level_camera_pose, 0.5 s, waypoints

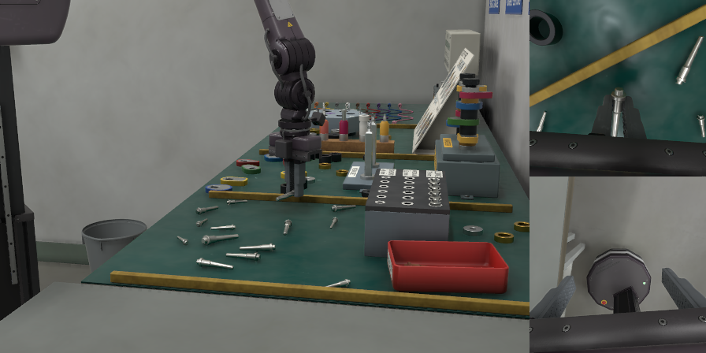R -489 307 808, 0 100 0, -99 0 -13, 110. L 61 366 1421, 0 100 0, 72 0 -70, 12. Base. Camera 1311, 0 23 97, 100 1 0
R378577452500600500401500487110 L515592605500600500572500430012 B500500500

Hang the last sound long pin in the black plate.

L514590604500600500573500432000
